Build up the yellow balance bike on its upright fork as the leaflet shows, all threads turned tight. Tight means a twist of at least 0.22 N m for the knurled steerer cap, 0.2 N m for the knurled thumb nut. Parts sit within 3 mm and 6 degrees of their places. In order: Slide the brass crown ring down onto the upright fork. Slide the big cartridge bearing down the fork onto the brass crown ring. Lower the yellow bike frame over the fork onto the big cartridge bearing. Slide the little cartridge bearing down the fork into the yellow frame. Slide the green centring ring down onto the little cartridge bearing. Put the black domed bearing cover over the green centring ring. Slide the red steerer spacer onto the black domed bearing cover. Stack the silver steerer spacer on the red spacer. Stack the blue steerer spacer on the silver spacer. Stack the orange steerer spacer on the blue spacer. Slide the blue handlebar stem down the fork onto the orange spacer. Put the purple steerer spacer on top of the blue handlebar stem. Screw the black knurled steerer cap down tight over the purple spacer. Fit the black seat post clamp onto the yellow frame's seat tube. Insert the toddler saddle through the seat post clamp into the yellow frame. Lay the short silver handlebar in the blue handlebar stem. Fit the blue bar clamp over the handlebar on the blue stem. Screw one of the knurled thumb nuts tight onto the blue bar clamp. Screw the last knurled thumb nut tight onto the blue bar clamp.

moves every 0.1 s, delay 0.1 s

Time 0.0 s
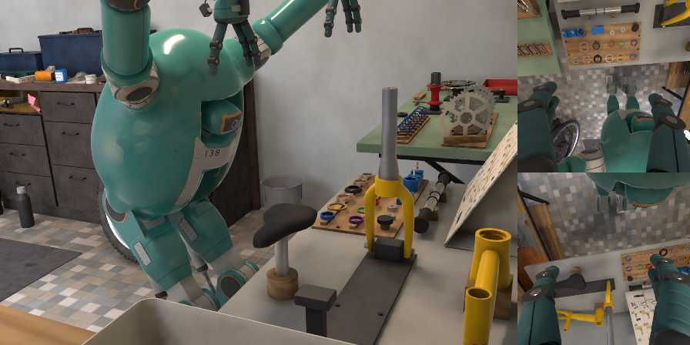C517 R484533553501600500556499583126t500425646i512574647m488574647e444492491 L551522602500600500445500417126t500575645i512426647m488426647e554490672

hold
R500501500 L500501500
Re499497500 Le500497501
R500501500e498493499 L500501500e499493503
R500501500e497490499 L500501499e498488504
Re496488499 Le497486504
Re495486500 L501502500e496484505
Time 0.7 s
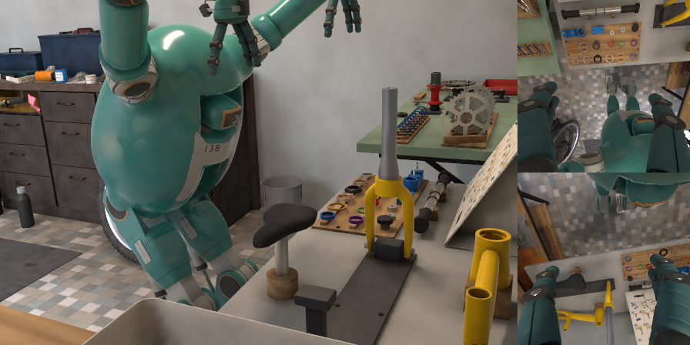C517 R484534553501600500556500583126t500425646i512574647m488574647e444489491 L551522602500600500445500417126t500575645i512426647m488426647e554487673

Re494484501 Le496482505
R500501500e493482501 L500501500e495480505
Re493482502 Le494479504
Re493483503 Le493480503
R499501500e493485504 L500500500e493482502
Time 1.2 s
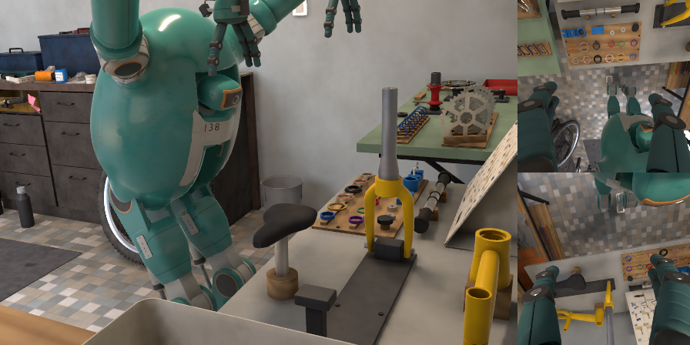C517 R484534553501600500556499583126t500425646i512574647m488574647e440480491 L551522602500600500444500417126t500575645i512426647m488426647e551477676

R499500500e493487504 Le493485502
R500499500e494490503 L500499500e494488501
R500499500e496494502 L500499500e496492501
hold
hold
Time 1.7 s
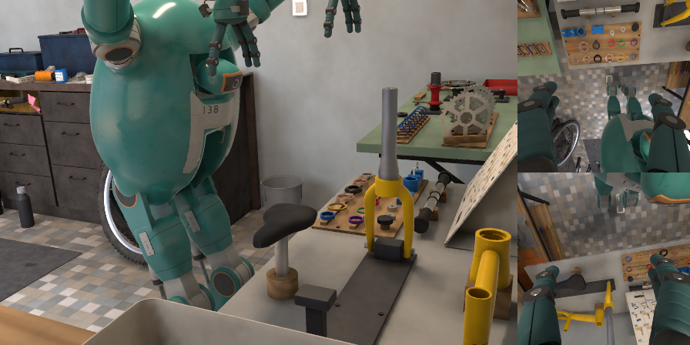C517 R484534553501600500556499583126t500425646i512574647m488574647e437473494 L551522602500600500444500417126t500575645i512426647m488426647e548469676

hold
hold
hold
hold
B501498500
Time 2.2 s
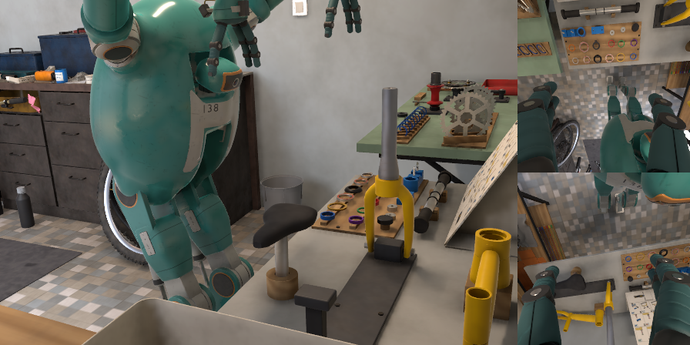C517 R484534553501600500556499583126t500425646i512574647m488574647e437473494 L551522602500600500444500417126t500575645i512426647m488426647e548469676

B504494501
B508489503
B511484504
B514479505
B516475506
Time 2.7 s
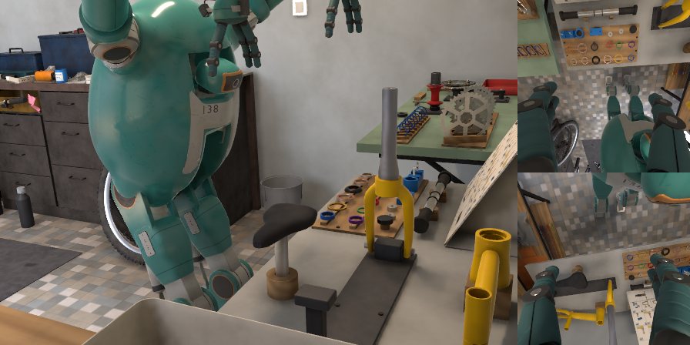C517 R485534548501600500556499583126t500425646i512574647m488574647e438473488 L552522598500600500445500416126t500575645i512426647m488426647e547469672

B519472506
B521470507
B522468508
B523466508
B524464508
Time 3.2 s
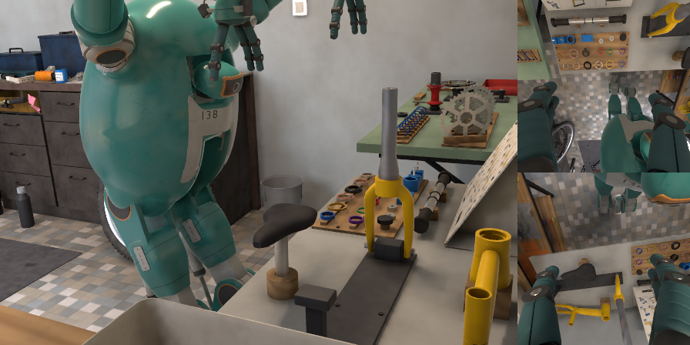C517 R486534532501600500554499584126t500425646i512574647m488574647e442473469 L552522583500600500447500415126t500575645i512426647m488426647e546469656

B525463509
B525464509
B525464508
B523466508
B522467508
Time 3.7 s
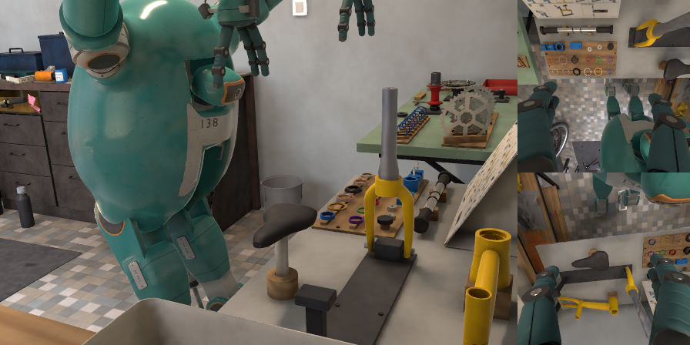C517 R489534507501600500551499586126t500425646i512574647m488574647e446473445 L553522561500600500450500413126t500575645i512426647m488426647e545469635

B520470507
B518473506
B516477505
B513481505
B510485504
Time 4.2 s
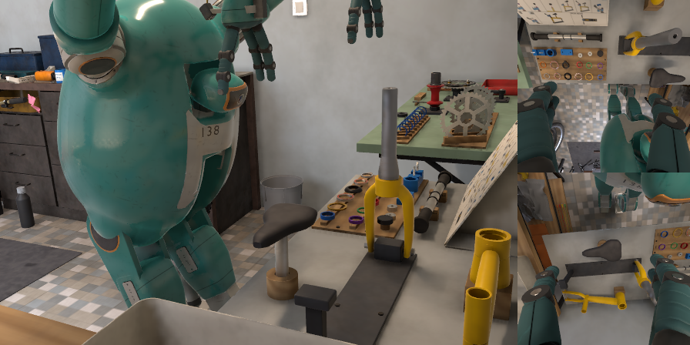C517 R492534489501600500549499587126t500425646i512574647m488574647e451473426 L555522544500600500452500412126t500575645i512426647m488426647e544469619

B507489502
B504494501
hold
hold
hold
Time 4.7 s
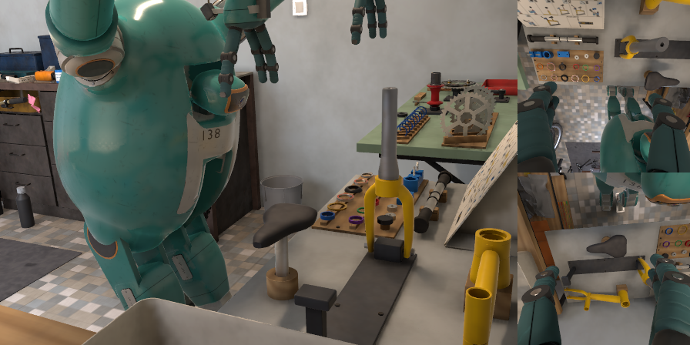C517 R493534483501600500548499588126t500425646i512574647m488574647e452473420 L555522539500600500453500412126t500575645i512426647m488426647e544469613

hold
hold
hold
hold
R503501498500495499500t500503500i500497500m500497500 L499510505500495502500t500497500i500503500m500503500
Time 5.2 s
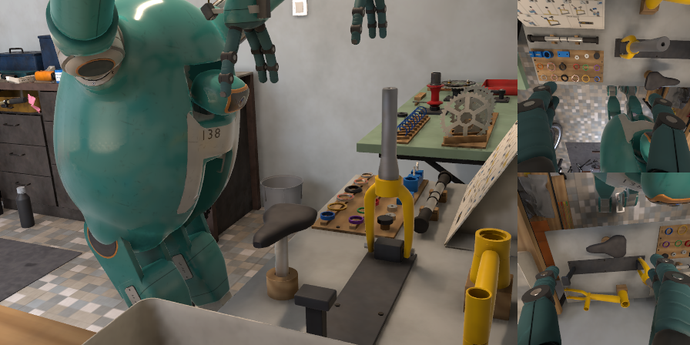C517 R493534484501600500548499588126t500425646i512574647m488574647e452473420 L555522540500600500453500412126t500575645i512426647m488426647e544469613

R506503494499489497500t500512500i500489500m500489500 L498522511501489504500t500488500i500512500m500512500
R509505491499483495500i500488500m500488500 L498535516502482506500t500488500i500512500m500512500
R512505489499477493500t500510499i500489499m500489499 L498543521502477508500t500490500i500511500m500511500
R515506486499473492500t500507499i500490499m500490499 L497548524502475510500t500493500i500511500m500511500e501518518
R515507485499471491500t500506500i500489500m500489500 L497551525502474510500t500494500i500511500m500511500e499517519
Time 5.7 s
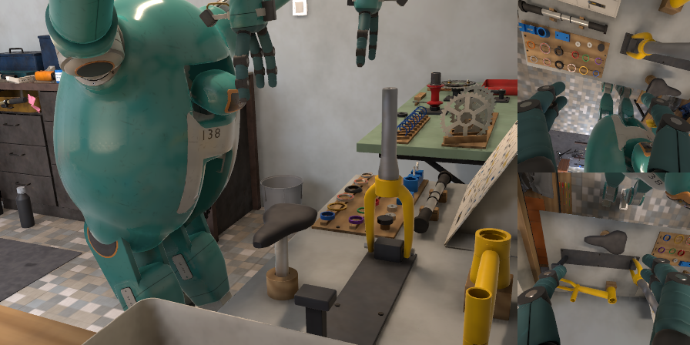C517 R497535480508600500525498597107t500437646i512561647m488561647e451477418 L554536546491600502477499403107t500563646i512439647m488439647e546475619

R515508484500470491500t500506500i500488500m500488500 L496552525502474510500t500494500i500511500m500511500
R516508484501470491500t500506500i500487500m500487500 L496551525502473510500t500494500i500511500m500511500
R517508484503470491500t500507500i500488500m500488500e480515489 L497552525501473509500t500493500i500511500m500511500
R516507485503470492500t500508500i500489500m500489500e479515488 L497551525499474509500t500492500i500511500m500511500
R514506486503473492500t500509500i500495500m500495500e484516491 L496551526497474509500t500491500i500505500m500505500
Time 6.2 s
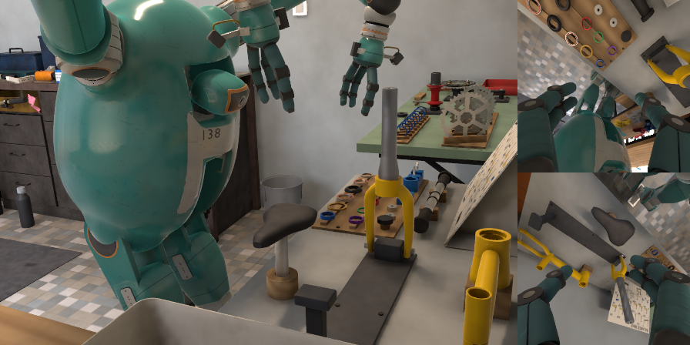C517 R506539471523597509469498595080t500446645i512544646m488544646e442486411 L553564560473596496527504404082t500554646i512455647m488455647e545486630

R513506487503476493500t500509500i500496500m500496500e487513493 L496552526496473509500t500491500i500505500m500505500
R510505490502482495500t500509500 L497552526495473508500t500491500
R507503494501488497500t500501500i500497500m500497500 L497552526494474508500t500496500i500501500m500501500
R504500497501494498500t500513498i500488498m500488498 L497551526494474508500t500493499i500509499m500509499
Rt500502500i500498500m500498500 L495552525495474508500t500497500i500501500m500501500
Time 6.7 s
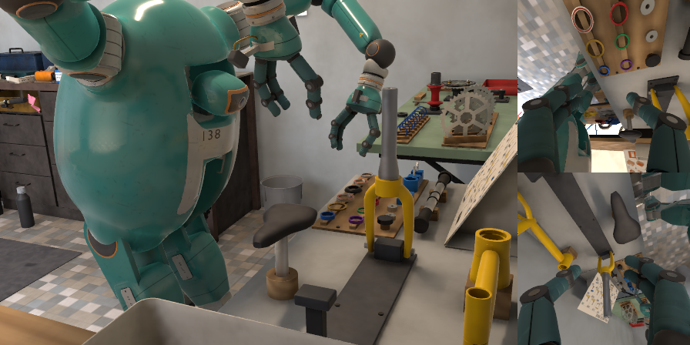C517 R512542465527594523435500576062t500458646i512537647m488537647e436492408 L551593574464589473569506428062t500541646i512462647m488462647e540497642

Rt500514498i500492499m500492499 L495550520495476507500t500491499i500507499m500507499
Rt500498501i500506501m500506501 L494546514496480505500t500499500i500497500m500497500
L493536504498488503500
L493525496499495501500
L497513495
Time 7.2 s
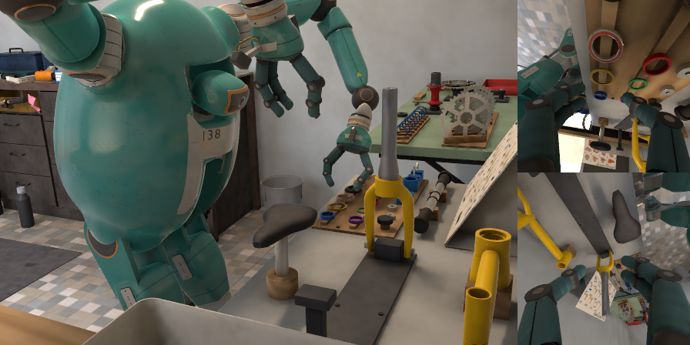C517 R512542465527593524434500575053t500464645i512534646m488534646e435492408 L548618583468582453590512459054t500536645i512465646m488465646e542507643

hold
hold
hold
hold
L496505497
L493511495
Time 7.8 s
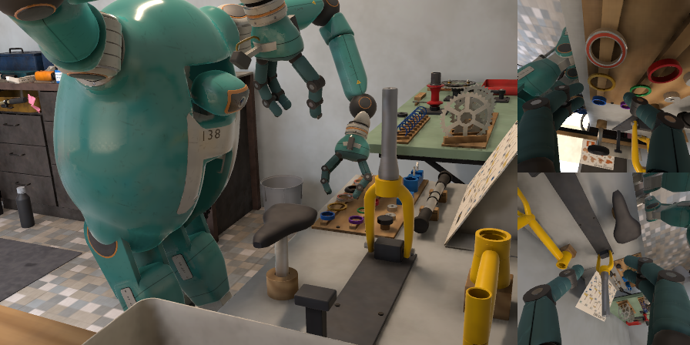C517 R512542465527593524434500575058t500462646i512537647m488537647e436492408 L547622582469582453591511460057t500537646i512463646m488463646e544510642

L493513494
L495512494
L496511495
L496509495
L498505497
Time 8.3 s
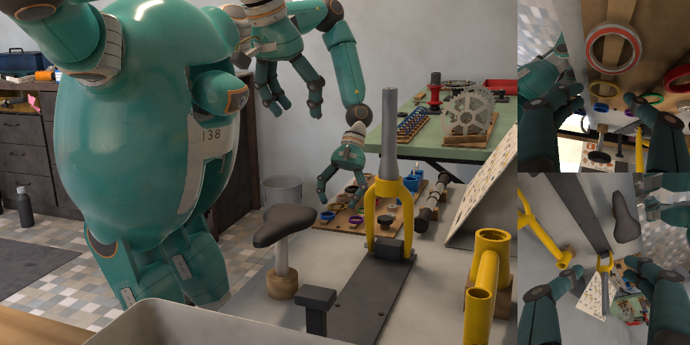C517 R512542465527593524434500575058t500462646i512537647m488537647e436492408 L544628579468582453591511459057t500537646i512463646m488463646e546514639

hold
Lt500501500
Lt500496500i500504500m500504500
Lt500495500i500505500m500505500
Li500505500m500505500
Lt500495500i500505500m500505500
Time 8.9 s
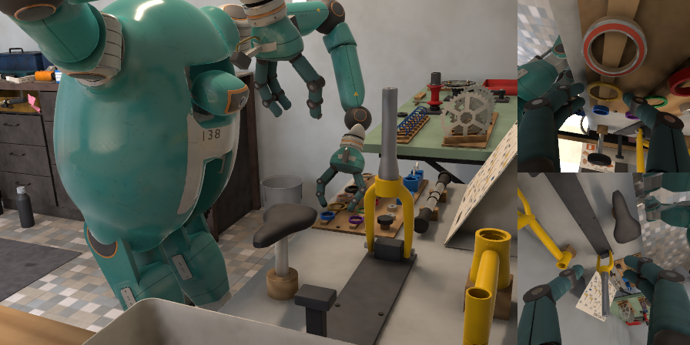C517 R512542465527593524434500575058t500462646i512537647m488537647e436492408 L543629578469582452591511460052t500535645i512466647m488466647e547515639

Lt500499500i500501500m500501500
Lt500496499i500503499m500502499
Lt500493498i500505499m500504499
Lt500492498i500506499m500505499
Li500507499
Lt500493499i500508499m500503500
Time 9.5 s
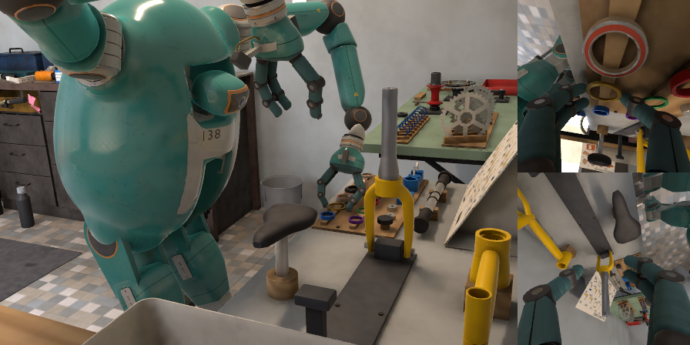C517 R512542465527593524434500575058t500462646i512537647m488537647e436492408 L543629578469582453591511460044t500531645i512468646m488472646e547515639

Lm500502500
Li500509499m500502500
Li500510498
L500498499
L500488499
L500477499
L502466493
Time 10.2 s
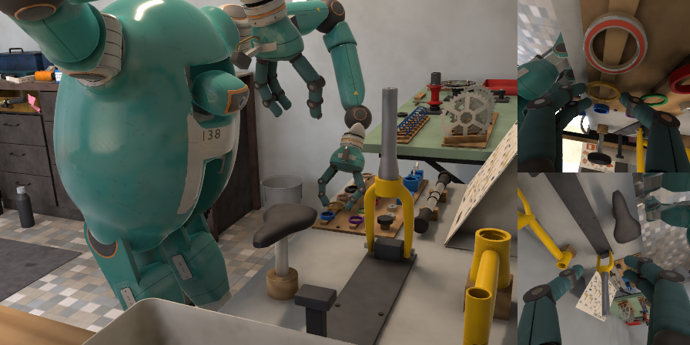C517 R512542465527593524434500575058t500462646i512537647m488537647e436492408 L543627578469582453591511460042t500530645i512468647m488476646e546514639

L504459485
L506456477
L507454471
L508454468
L508454468
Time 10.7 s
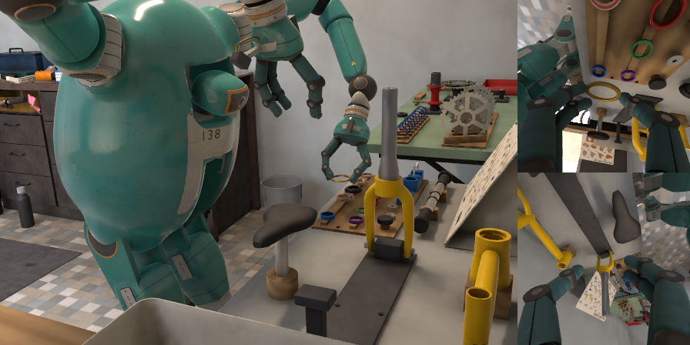C517 R512542465527593524434500575058t500462646i512537647m488537647e436492408 L545605568469582453591511460041t500530645i512468647m488476646e542501641

L508454468
L508454468
L508455468500501501500
L508454468
L509455468500500500500
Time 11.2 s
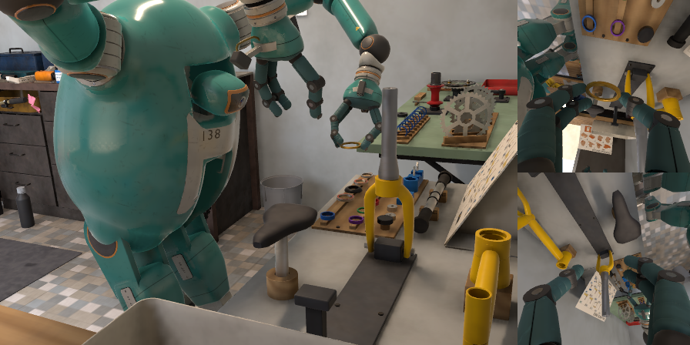C517 R512542465527593524434500575058t500462646i512537647m488537647e436492408 L549580550469582453591511460041t500530645i512468647m488476646e543494638

L508455468
L508455468
L508454468e508483478
L508454468e507481476
L509454468e507482475
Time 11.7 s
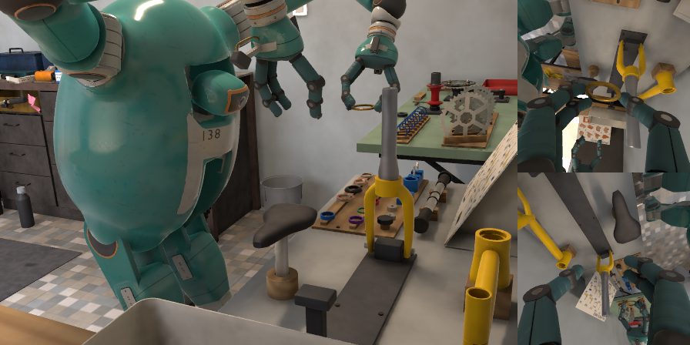C517 R512542465527593524434500575058t500462646i512537647m488537647e436492408 L553554533469582453591511460041t500530645i512468647m488476646e547486628

L509456467e508484471
L509459465e507484470
L510480461e511490463
L511501459
L508514470
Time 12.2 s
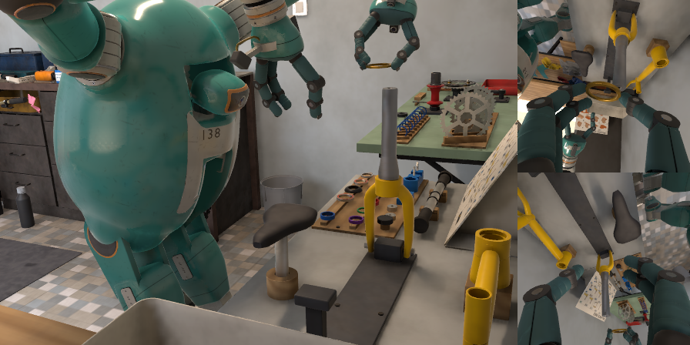C517 R512542465527593524434500575058t500462646i512537647m488537647e436492408 L558534513469582453591511460041t500530645i512468647m488476646e551477611

L504515484
L502511495
hold
hold
hold
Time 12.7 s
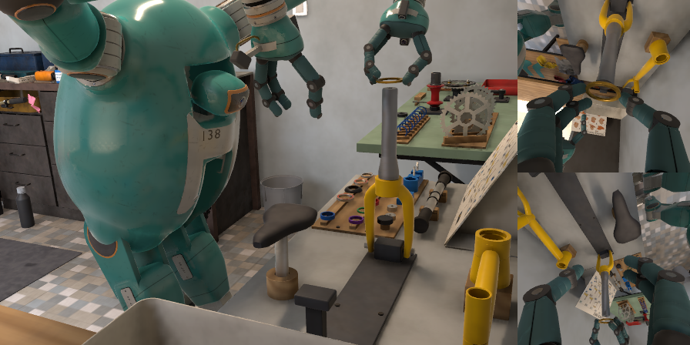C517 R512542465527593524434500575058t500462646i512537647m488537647e436492408 L560539504469582453591511460041t500530645i512468647m488476646e554479602

L500510500
L500522499
L500532499
L501537500
L500540500
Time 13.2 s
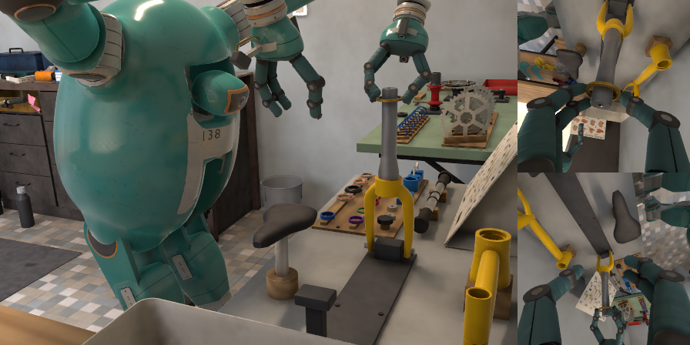C517 R512542465527593524434500575058t500462646i512537647m488537647e436492408 L560548504469582453591511460041t500530645i512468647m488476646e556483601

L500540500
L500540500
L500538500e506515493
L500531500e505513493
L500523500e504511494
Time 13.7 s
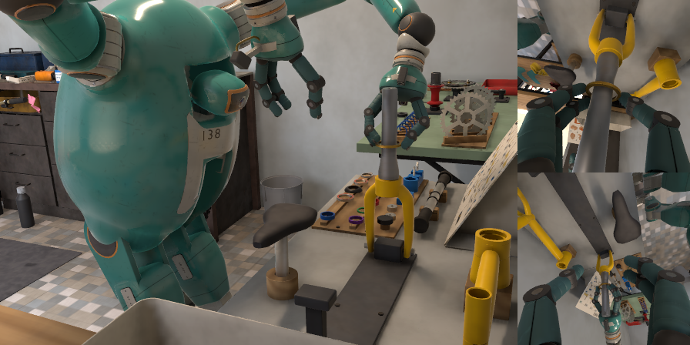C517 R512542465527593524434500575058t500462646i512537647m488537647e435492408 L560571504469582453591511459041t500530645i512468647m488476646e560492598

L500513500e502506497
hold
hold
hold
L501505501499500502500
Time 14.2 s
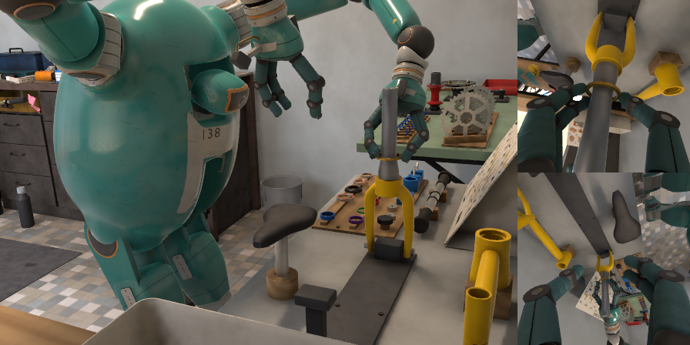C517 R512542465527593524434500575058t500462646i512537647m488537647e435492408 L559576504469582453591511460041t500530645i512468647m488476646e560495596

L501509502499500503500
L501511502
L500510500
L500511500
L500511500
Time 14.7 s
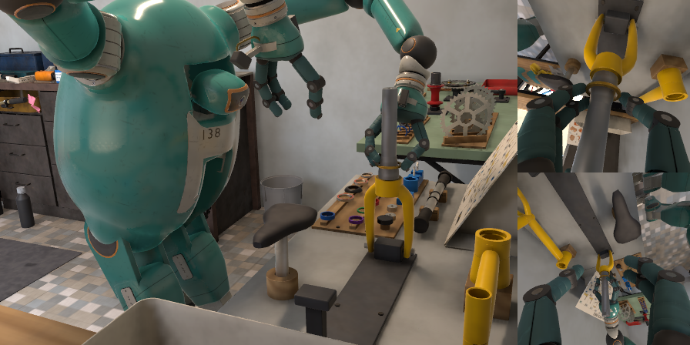C517 R512542465527593524434500575058t500462646i512537647m488537647e435492408 L560581504466581452590513459041t500530645i512468647m488476646e561498596

L500510500
L500510500
L500506500
hold
Li500511498m500502500
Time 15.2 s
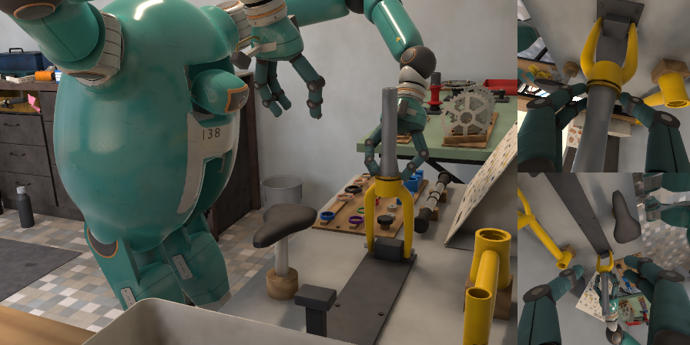C517 R512542465527593524434500575058t500462646i512537647m488537647e435492408 L560585504467581452590513459042t500530645i512468647m488475646e562501595

hold
Lt500495500i500508499
Lt500498500i500503500m500501500
Lt500501500i500499500m500499500
Lt500502500i500498500m500497500
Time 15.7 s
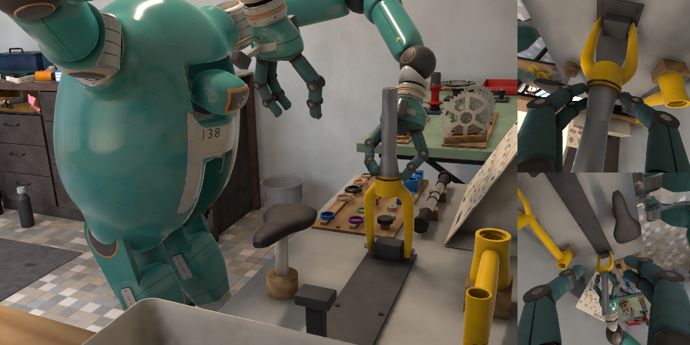C517 R512542465527593524434500575058t500462646i512537647m488537647e435492408 L560585504467581452590513459043t500531645i512467647m488475646e562501595

Lt500503500i500497500m500496500
Lt500504500i500496500m500495500
Lt500506500i500495500m500490500
Li500497500
Lt500504500m500493501
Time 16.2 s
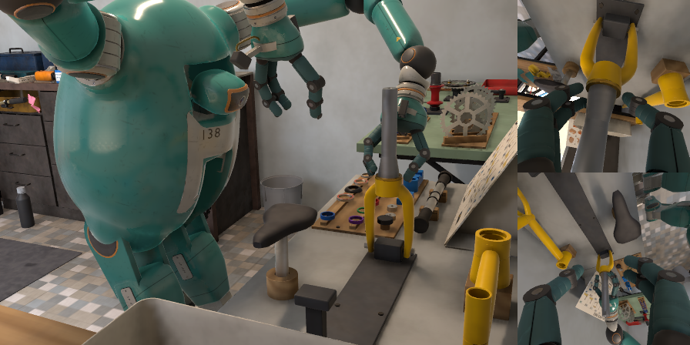C517 R512542465527593524434500575058t500462646i512537647m488537647e435492408 L560585504467581452590513459055t500536645i512462647m488467646e562501595

hold
L500499501
L502491503m500499500
L505483507
L512483519
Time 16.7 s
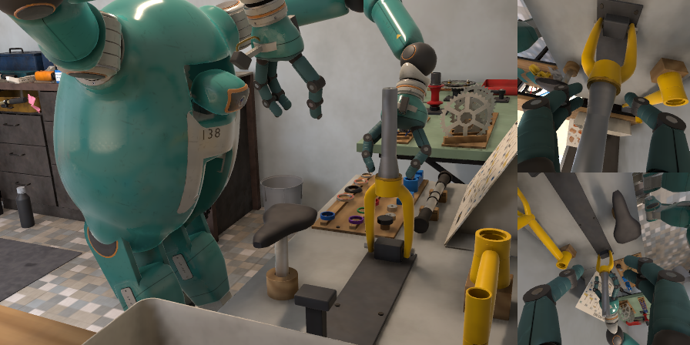C517 R512542465527593524434500575058t500462646i512537647m488537647e435492408 L560583505467581452590513459060t500539645i512462647m488462647e562501596

L520490532500502501500t500499500i500501500m500501500
L522499542499509500500
L518507546499517500500
L513513544500524500500e501513506
L510517542500528499500
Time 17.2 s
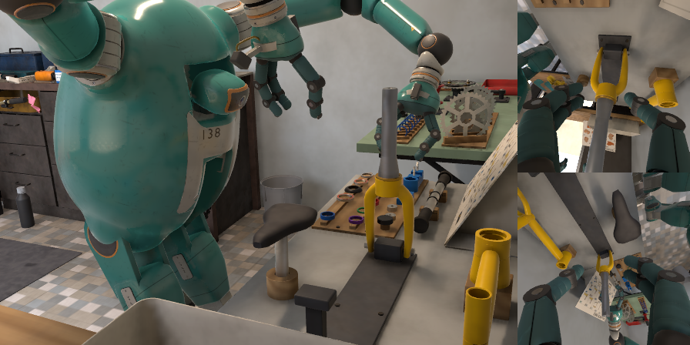C517 R512542465527593524434500575058t500462646i512537647m488537647e435492408 L570581525458581458582513444059t500538645i512463647m488463647e560502608

L508519542500530499500
L507518542500531499500
L507519542500531499500
L507519542500531499500
L506519542500531499500
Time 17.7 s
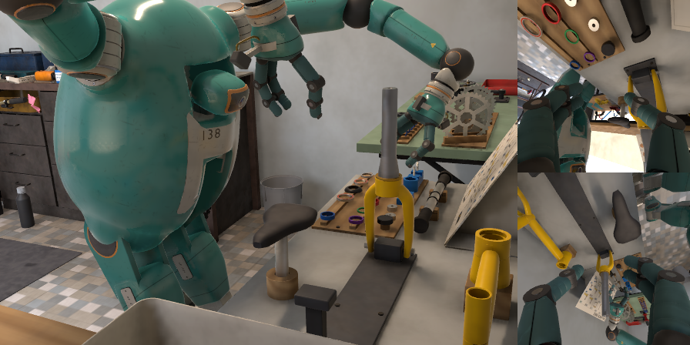C517 R512542465527593524434500575058t500462646i512537647m488537647e435492408 L575591549443581487538512409059t500538645i512463647m488463647e562510606

L506519542500531499500e502507493
L506519542500531499500
L506518541500531499500
L506519542500531499500
L506518542499531499500
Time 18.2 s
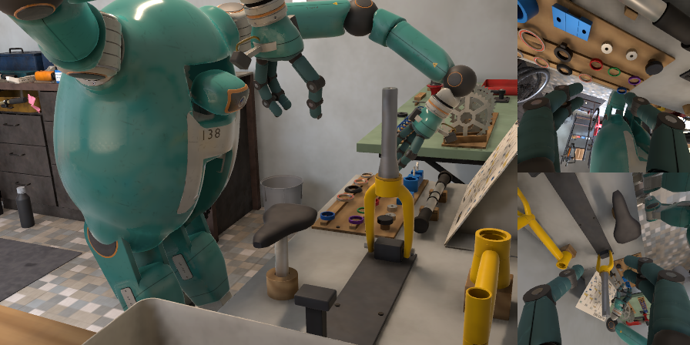C517 R512542465527593524434500575058t500462646i512537647m488537647e435492408 L579601573446582520481512403059t500538645i512463647m488463647e562515604

L505518543499531500500
L504519543500530500500
L504519542500530499500
L505518542499529499500e495496515
L503520539499526499500
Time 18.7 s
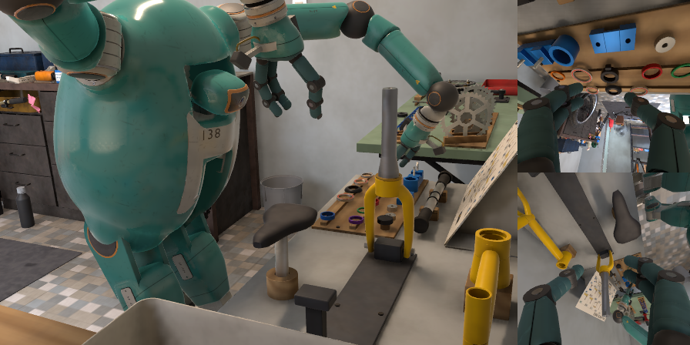C517 R512542465527593524434500575058t500462646i512537647m488537647e435492408 L584611597466582546431511429059t500538645i512463647m488463647e561517610

L500522534500521499500
L497521525500512500500
L497517516500505500500
R500500500 L498510508
hold
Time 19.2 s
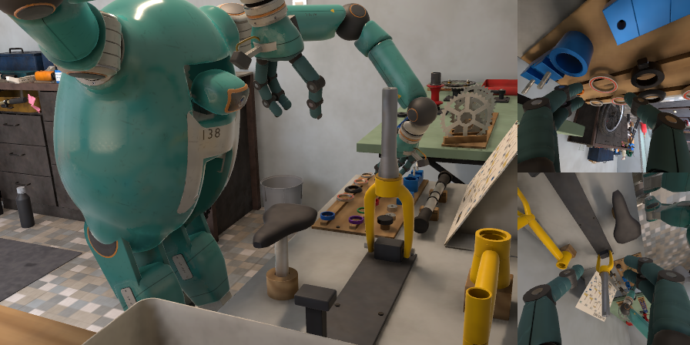C517 R512542465527593524434500575058t500462646i512537647m488537647e435492408 L584622612479582553414511450059t500538645i512463647m488463647e559519616

hold
L498507505
L496514510
L496516512
L497513509
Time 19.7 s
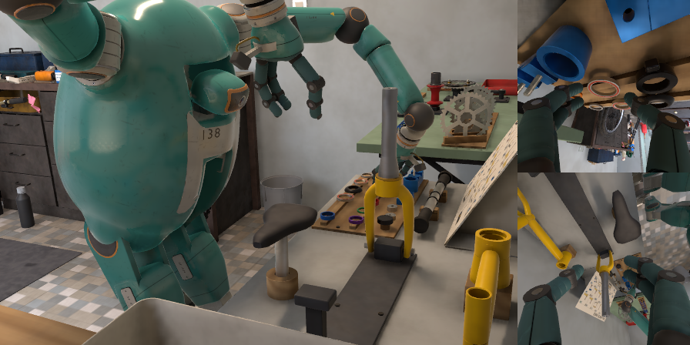C517 R512542465527593524434500575058t500462646i512537647m488537647e435492408 L583626615479582553415511449059t500538645i512463647m488463647e559521617

L498508505
L499503501
hold
Lt500496500i500504500m500504500
L500500500t500495500i500505500m500505500
Li500505500m500505500
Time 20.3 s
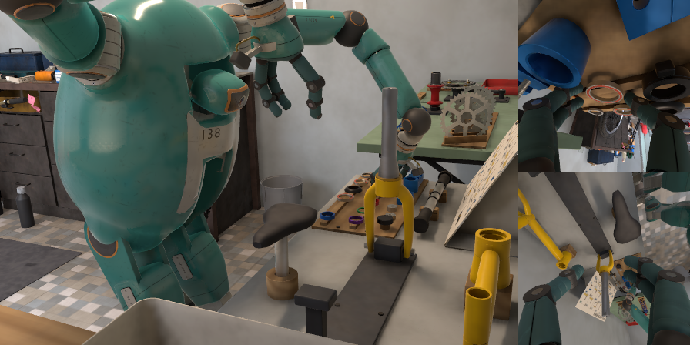C517 R512542465527593524434500575058t500462646i512537647m488537647e435492408 L582629617479582553414511449058t500538645i512463647m488463647e558523617

Lt500495500i500505500m500505500
Lt500495500i500506500m500506500
Lt500499500i500501500m500501500
Lt500497499i500504499m500502499
Lt500493498i500507498m500504498
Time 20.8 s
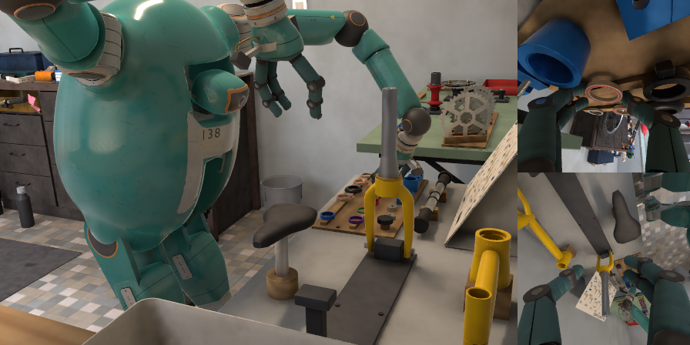C517 R512542465527593524434500575058t500462646i512537647m488537647e435492408 L582629617479582553415511449047t500533646i512468647m488470647e558523617

hold
Lt500492498i500508498m500504499
Lt500493499
hold
Li500509498m500501500
L500498500
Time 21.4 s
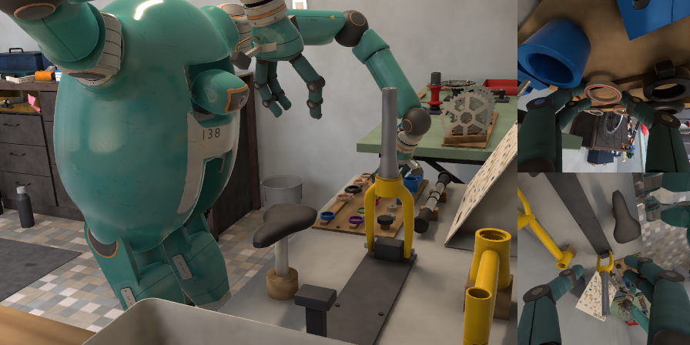C517 R512542465527593524434500575058t500462646i512537647m488537647e435492408 L582629617479582553415511449043t500531645i512467647m488475645e558523617

L500489500
L500477498500499500500
L499468490500494500500
L497463480500489500500
L496462469500483500500
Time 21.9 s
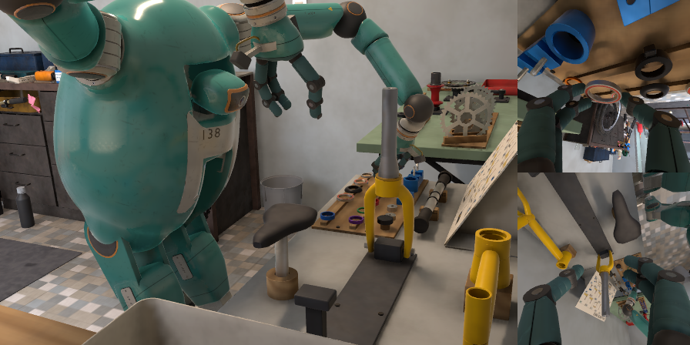C517 R512542465527593524434500575058t500462646i512537647m488537647e435492408 L582618614477582552418512444042t500531645i512468647m488475645e558517620

L495463462500479501500e504484490
L494464459500477501500
L494464459501477501500
L494463458500477501500
L494464459500476501500
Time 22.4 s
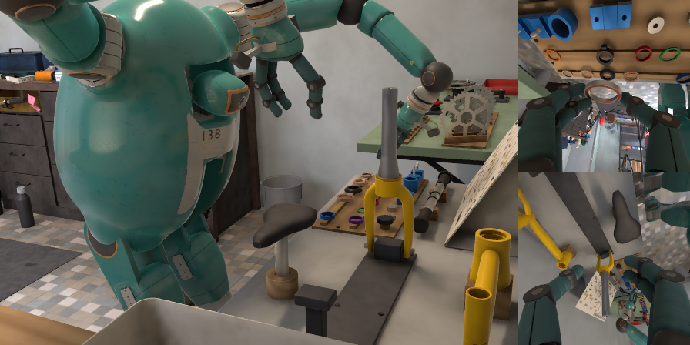C517 R512542465527593524434500575058t500462646i512537647m488537647e436492408 L577597592458582538446511416042t500531645i512468647m488476645e559509616

L494464459500476500500
L494464459500477500500
L493464459500477501500
L493464459500477501500e499485493
L493464460500477500500e498483495
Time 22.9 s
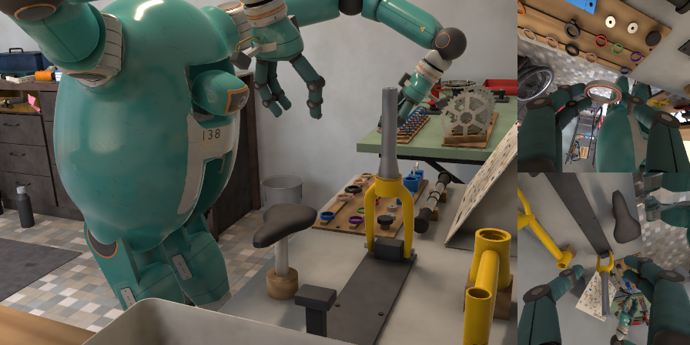C517 R512542465527593524434500575058t500462646i512537647m488537647e436492408 L573578569446582516488511401042t500531645i512468647m488476645e559503612

L493464460500476500500e498484496
L493466460500476501500
L494464459500477501500
L493464460500477501500
L492465460500477500500
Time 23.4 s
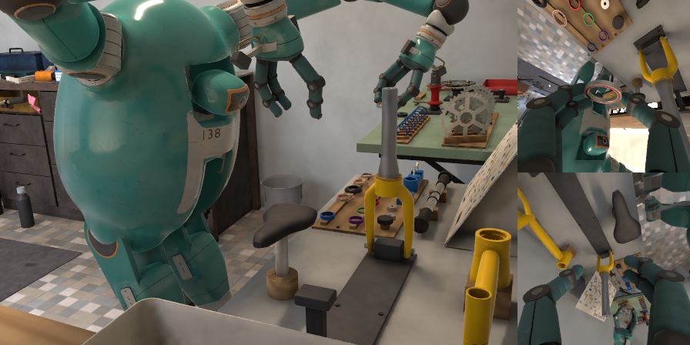C517 R512542465527593524434500575058t500462646i512537647m488537647e436492408 L568558546444582491532511406042t500531645i512468647m488476645e558494610

L492464460500476500500
L492465459500476500500e495481494
L492468456500476501500e495480491
L491474454500476501500
L491486453500477500500
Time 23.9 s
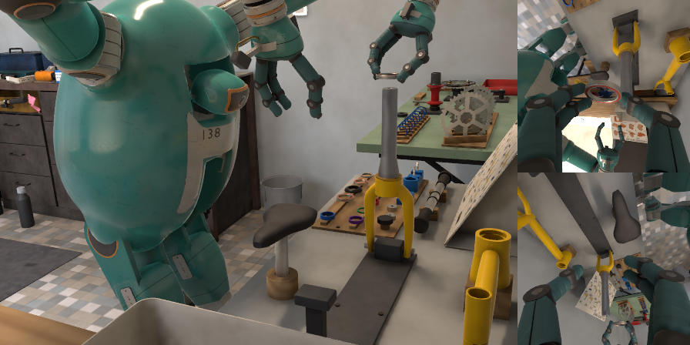C517 R512542465527593524434500575058t500462646i512537647m488537647e435492408 L563539522453582467570511429042t500531645i512468647m488476645e555484607

L492493456500480500500
L493504467500485500500
L496510481500491500500
L499508493
L500503499499499500500
